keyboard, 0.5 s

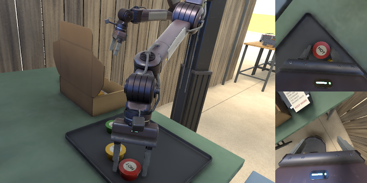R -113 257 1191, -24 97 -8, -32 0 95, 110. L 25 383 404, -2 97 -26, -99 0 10, 64. Base. Camera 408, 4 39 92, 99 -11 0

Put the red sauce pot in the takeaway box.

L> d1 f1 x6
